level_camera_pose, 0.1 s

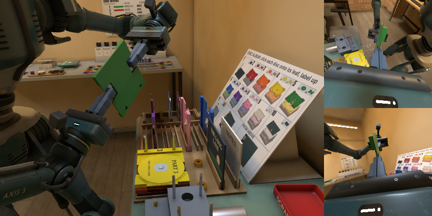R -133 182 532, 44 -50 74, 86 -1 -51, 0. L -84 126 616, -44 50 -74, -86 0 51, 0. Base. Camera 421, -2 39 92, 100 5 0
R467545383544450574586499449000 L479531404456550426414500551000 B500500500

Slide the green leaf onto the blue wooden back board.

R467546383544450574586499449000 L479531404456550426414500551018
